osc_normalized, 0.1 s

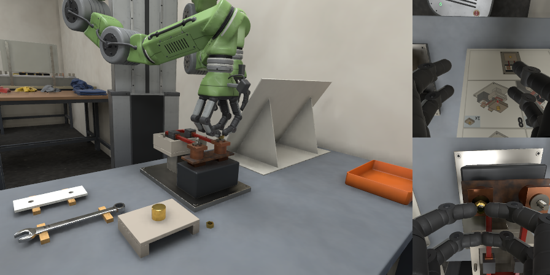R 440 35 126, 1 0 -100, 20 -98 0, 7, tips 19 -12 130, 18 12 131, -18 6 128, -18 -6 128. L 249 190 168, 0 -1 -100, -20 98 -1, 72, tips 18 44 146, 18 -44 147, -18 -44 147, -18 44 147. Base. Camera 948 -262 271, -86 45 -25, 46 89 5

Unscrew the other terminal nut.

[0.009, -0.016, -0.003, -0.004, 0.002, 0.258, 1.00, 0.000, 0.000, 0.000, 0.000, 0.000, 0.000, 0.000, 0.000, 0.000, 0.000, 0.000, 0.000, 0.000, 0.000, 0.000, 0.000, 0.000, 0.000, -0.15, 0.000, 0.000, 0.000, 0.000, 0.000, 0.000, 0.000, 0.000, 0.000, 0.000, 0.000, 0.000, 0.000, 0.000, 0.000]
